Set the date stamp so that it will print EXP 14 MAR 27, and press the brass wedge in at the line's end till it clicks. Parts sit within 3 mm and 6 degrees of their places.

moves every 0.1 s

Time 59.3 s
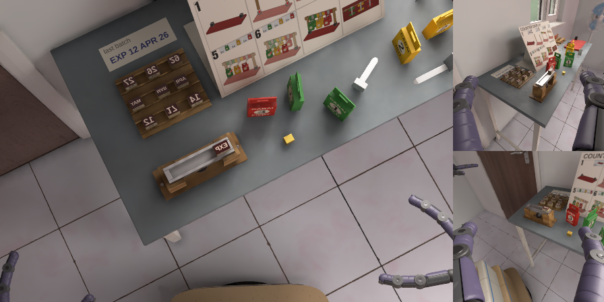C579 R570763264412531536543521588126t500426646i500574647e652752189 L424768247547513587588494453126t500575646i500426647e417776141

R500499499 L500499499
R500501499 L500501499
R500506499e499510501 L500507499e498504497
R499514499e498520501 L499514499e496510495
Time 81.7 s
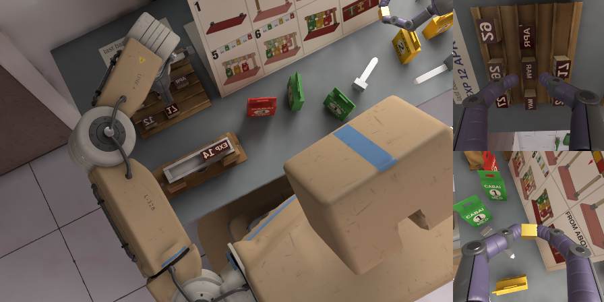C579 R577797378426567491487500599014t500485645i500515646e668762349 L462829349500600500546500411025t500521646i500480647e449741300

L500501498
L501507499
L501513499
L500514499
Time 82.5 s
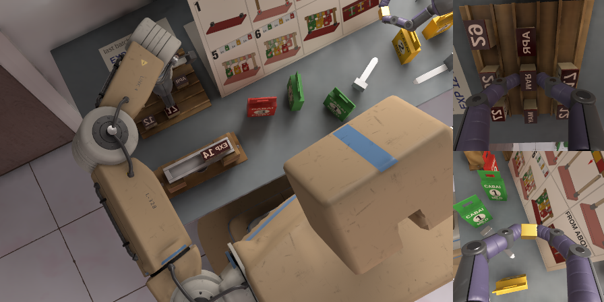C579 R578797378426567490487500599014t500485645i500515646e668762348 L462836349500600500546500411018t500517646i500483647e449745300

Lt500490496i500515494
Lt500484493i500523489
L499498498
L500494498t500484493i500523489
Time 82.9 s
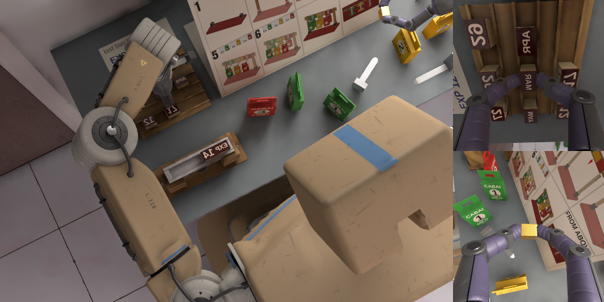C579 R578797378426567490487500599014t500485645i500515646e668762348 L462836349500600500546500411015t500516646i500485646e449745300

L500489498
L500479497500503500500
L501472495500508500500
L504477489500519500500
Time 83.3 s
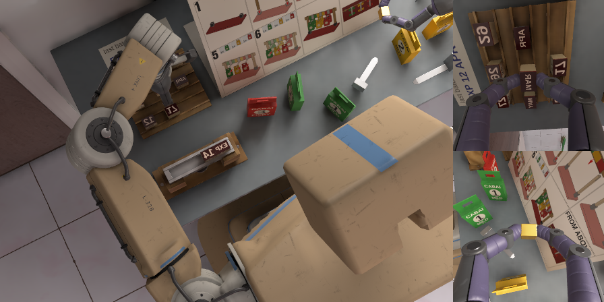C579 R578797378426567490487500599014t500485645i500515646e668762348 L463827348500600500538500407014t500515645i500485646e448740299

L506484484500531500500
L507488481500538500500e494484492
L507489480500539500500e494483491
L508490480499539500500
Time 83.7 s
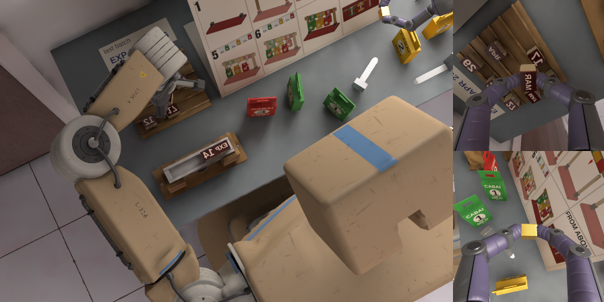C579 R578797378426567490487500599014t500485645i500515646e668762349 L466822340499600501483501402014t500515645i500485646e444733295

L508489479499540500500
L508489480499540499500
L508489480500540499500
L508489479500541500500e498486492
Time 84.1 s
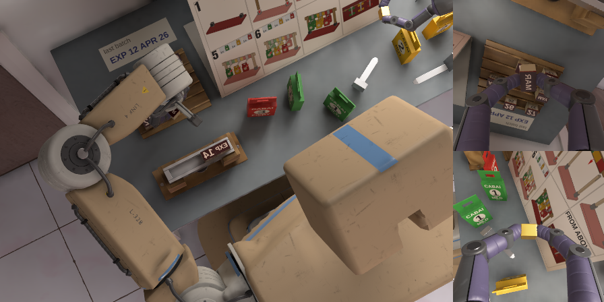C579 R578797378426567490487500599014t500485645i500515646e668762349 L470818332500600501430501428014t500515645i500485646e442727290

L507489479499540500500e500484492
L508489480499540500500
L507489480500540500500
L507489480500540500500
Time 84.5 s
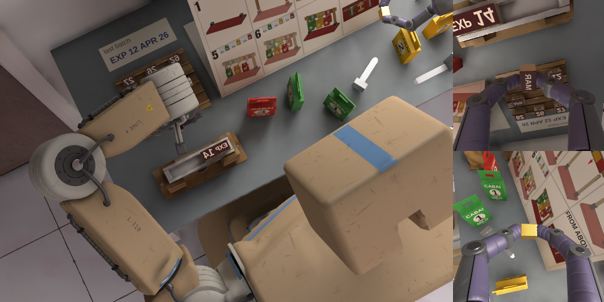C579 R578797378426567490487500599014t500485645i500515646e668762349 L473813324500600501402500481014t500515645i500485646e441721286

L508490480499540500500
L508491481499540500500e500488493
L508493480500540500500e501489493
L507498480500539500500e500494495
